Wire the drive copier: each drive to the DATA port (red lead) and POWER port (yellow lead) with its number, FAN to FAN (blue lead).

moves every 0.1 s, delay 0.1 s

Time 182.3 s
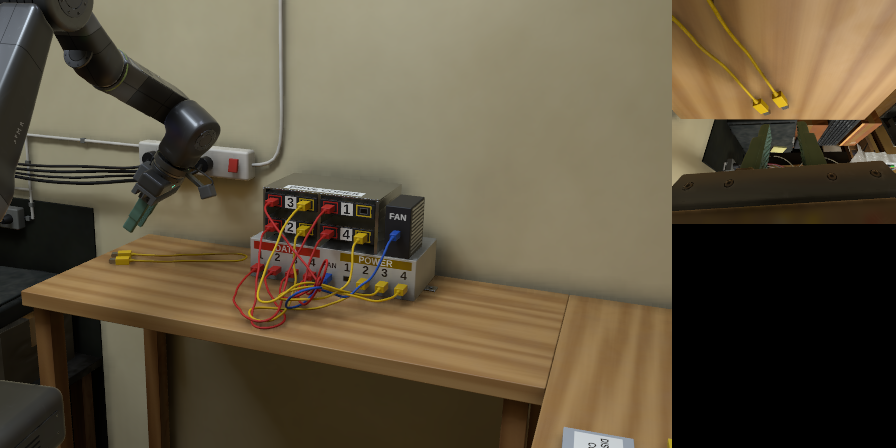C516 R403603608445583510482500402031e396496537

R487524503500493501500
R495514501
hold
hold
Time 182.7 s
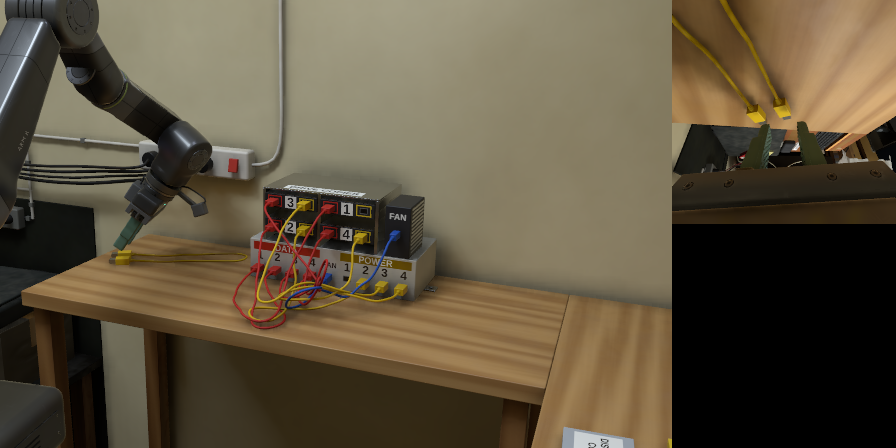C516 R398611610443582505492500400031e395502545

hold
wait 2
R501499499
hold
hold
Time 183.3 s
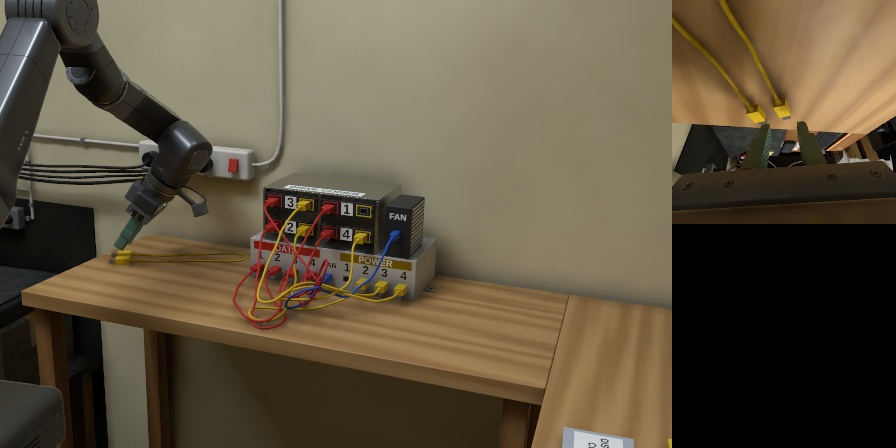C516 R398611610443582505492500400031e396502545

hold
R500509500
R500517500
R500520500
R500516500500500500500
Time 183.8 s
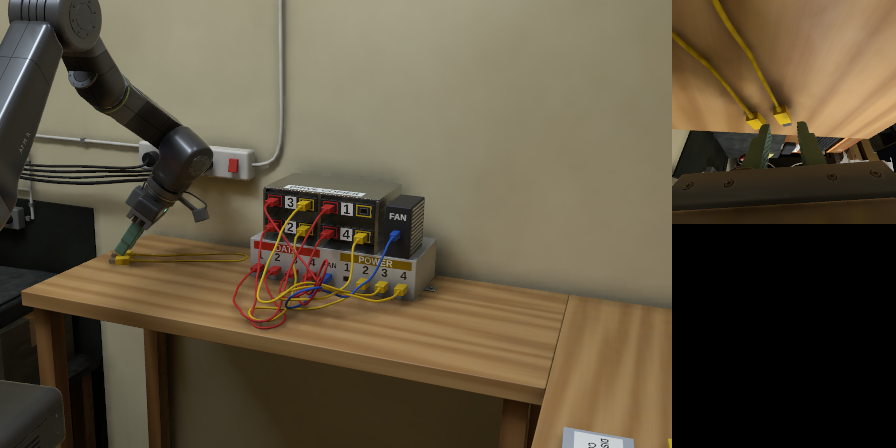C516 R398615610443582505492500400031e396504547

R499510499
hold
hold
R500499500500500500469
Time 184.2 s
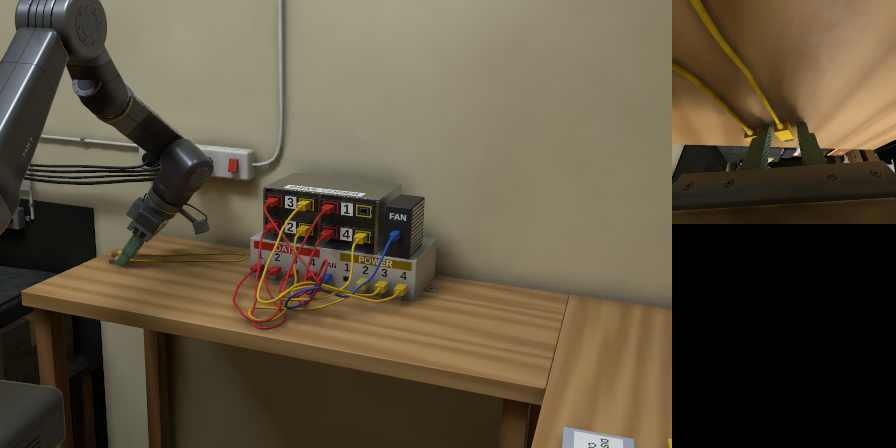C516 R398620610443582505492500400031e397506549

hold
hold
hold
hold
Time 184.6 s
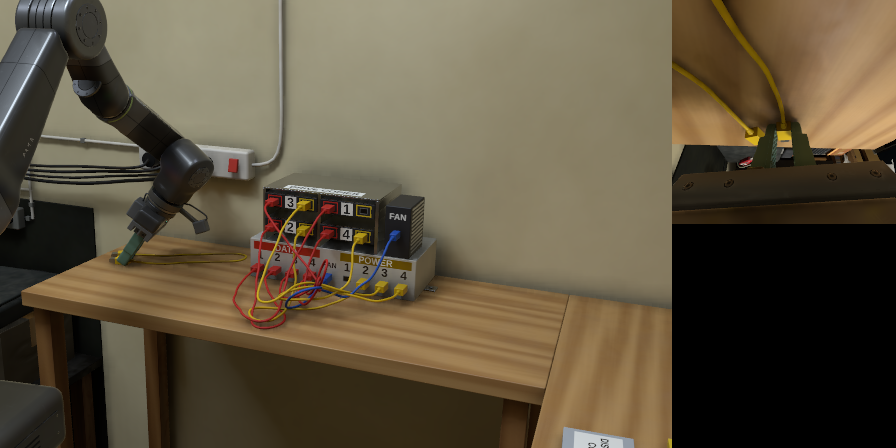C516 R398620610443582505492500400016e397506549

hold
R500486496500501500500
R501472493500502499500
R503459488501504499500
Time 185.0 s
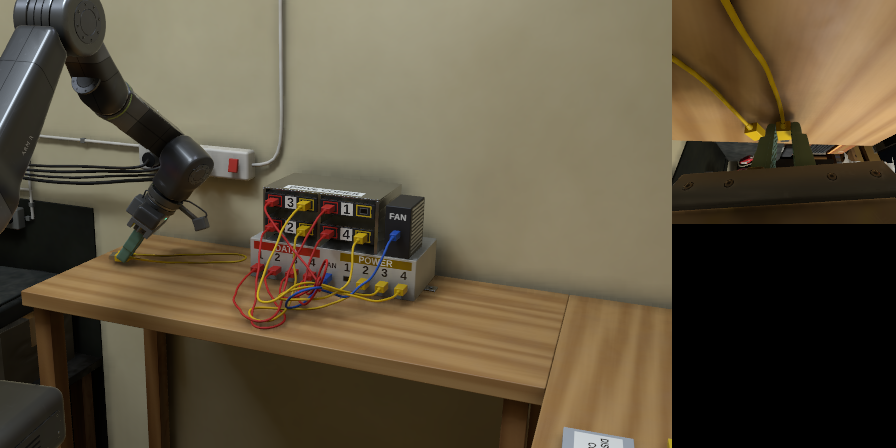C516 R399616610443582505491500400016e397505548

R506455483500507499500
R514460474500513500500
R522470465500518500500
R527478460500521500500
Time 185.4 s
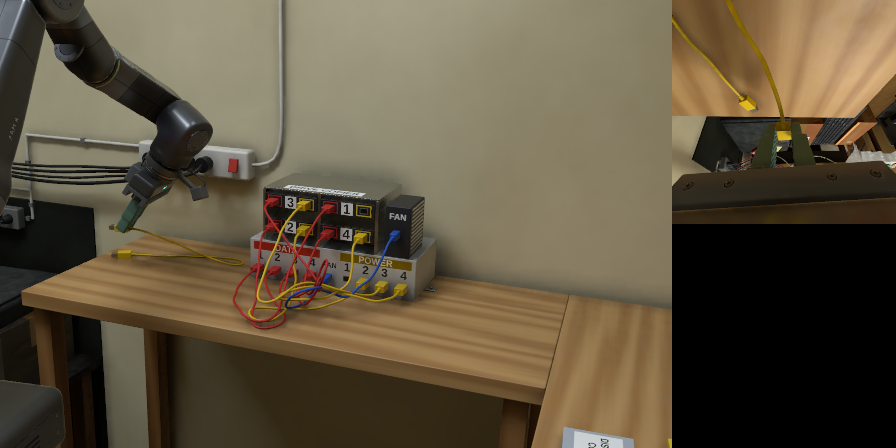C516 R403599601446583514476501403016e395493534

R529481459500523500500
R531483460500523500500
R533483462499523500500
R536484465499523500500
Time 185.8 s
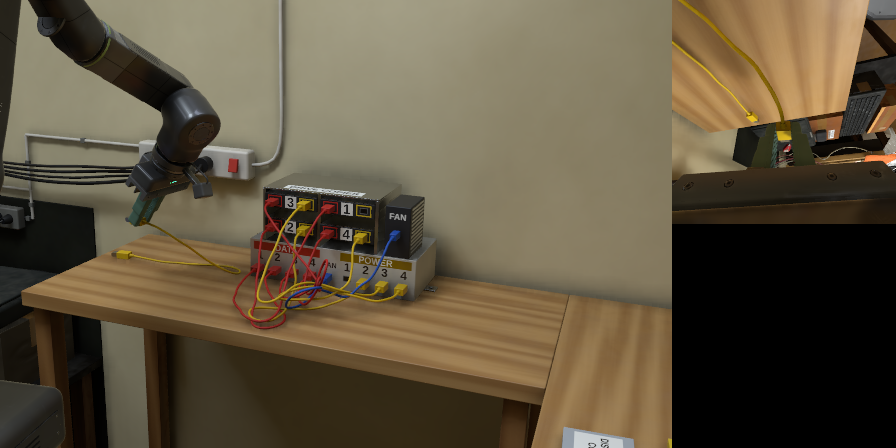C516 R417591581454583533442500419016e394481510

R539486468500523500500
R542487471500523500500
R544488473499523500500
R545489475499523499500
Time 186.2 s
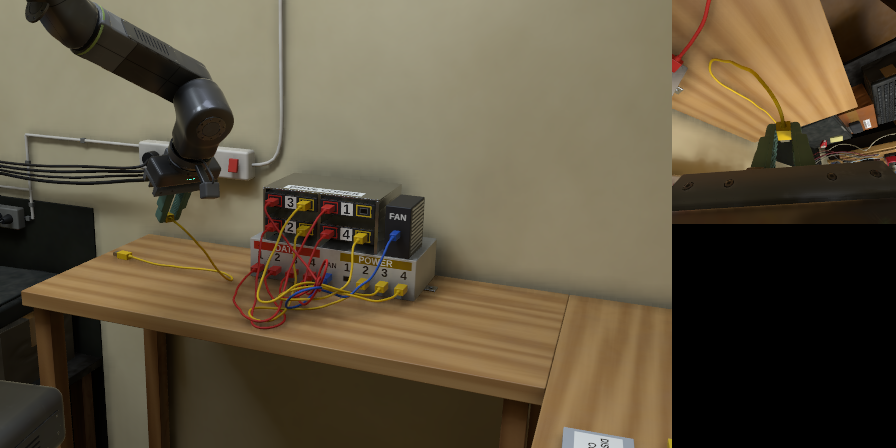C516 R432585569466582545420500440016e393478500

R546490476500523499500
R547490478500523500500
R548491481500523500500
R549493484500522500500
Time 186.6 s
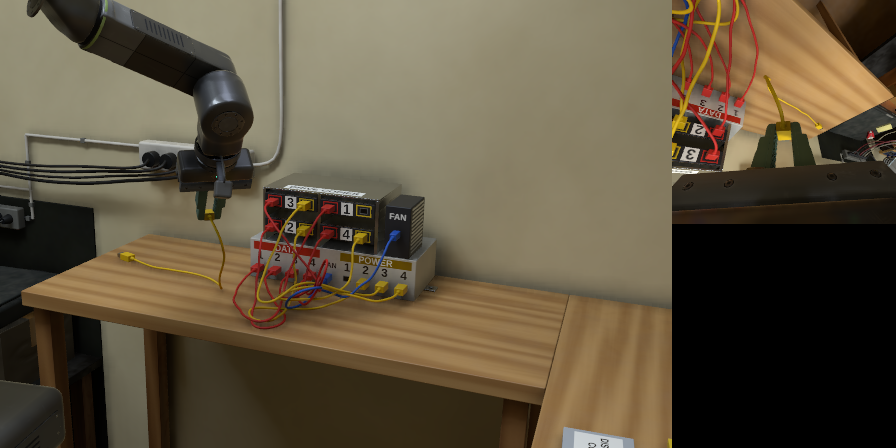C516 R451581558483582554405500470016e394477493

R550495487500522499500
R551498491499522499500
R552500495499522500500
R552502498500521500500
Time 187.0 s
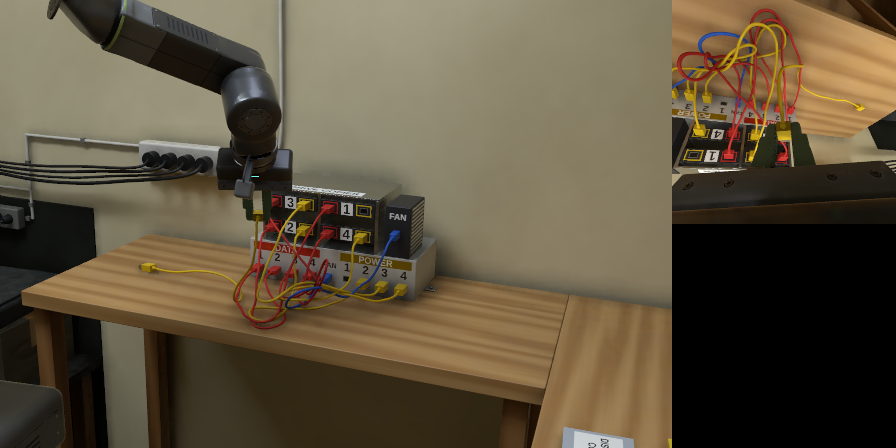C516 R473580552501583556400500502016e399478492

R551506501500520499500
R544515509500517499500
R536526517500513499500
R525535524500508499500
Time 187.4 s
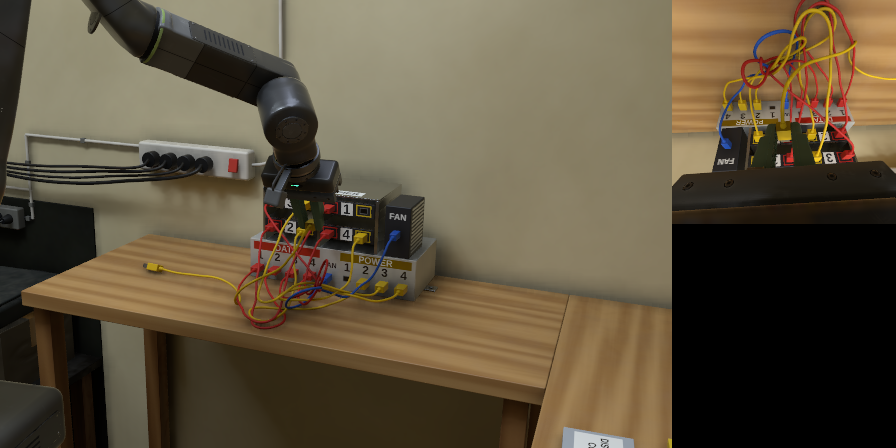C516 R496586554517583553405499531016e413484498

R515540528500504499500
R509540527501502499500
R506537522
R504532517501501500500
